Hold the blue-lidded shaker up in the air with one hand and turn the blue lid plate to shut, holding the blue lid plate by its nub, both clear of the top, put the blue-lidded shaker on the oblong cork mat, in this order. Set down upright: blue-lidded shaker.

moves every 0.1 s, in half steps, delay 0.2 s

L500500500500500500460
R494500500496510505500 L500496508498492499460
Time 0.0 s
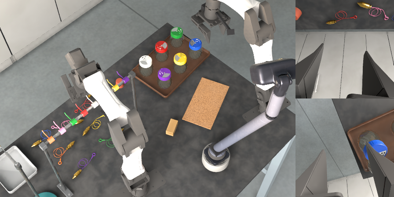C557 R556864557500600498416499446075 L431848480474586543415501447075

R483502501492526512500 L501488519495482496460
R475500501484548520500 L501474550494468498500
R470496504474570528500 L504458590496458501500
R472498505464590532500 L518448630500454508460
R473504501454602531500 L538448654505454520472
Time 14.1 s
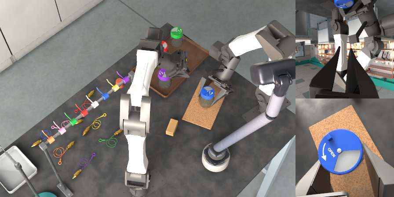C557 R542885494458573447427508568074 L525839494587549502506484599018

R507508496
R521484500499494496500
R535454508497490495500
R548418528
R551386556500494500500
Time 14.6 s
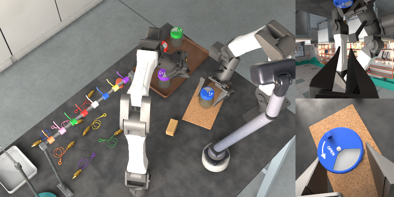C557 R544885493459573446427510568074 L525839494587549502506484599018

R544380589503502503500
R539394606503510503500
R534422601504514501500
R526450586502512499500
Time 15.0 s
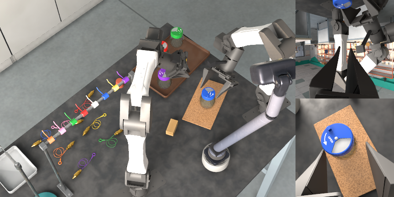C557 R547873503457574448429507570074 L525839494587549502506484599018

R519474557501508498500
hold
hold
R507498506
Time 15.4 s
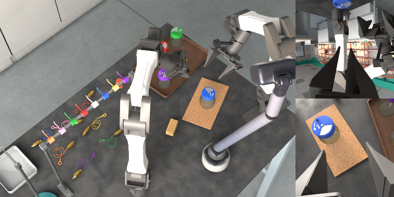C557 R549865515451574454434504575074 L525839494587549502506484599018

hold
hold
hold
hold
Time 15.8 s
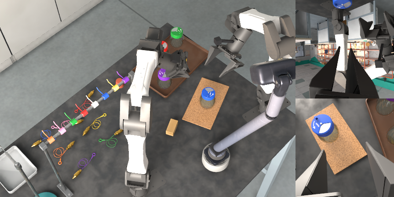C557 R550865516452574453434505575074 L525839494587549502506484599018

hold
hold
hold
hold
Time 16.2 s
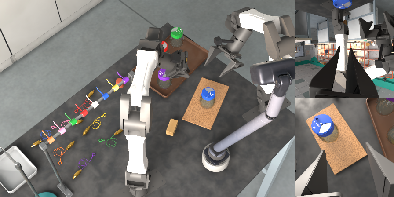C557 R550865516452574453434505575074 L525839494587549502506484599018

hold
hold
hold
hold
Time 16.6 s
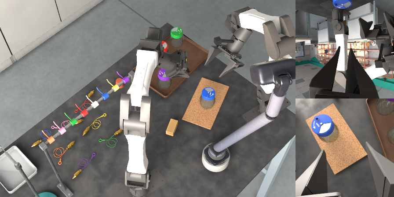C557 R550865516452574453434505575074 L525839494587549502506484599018

done
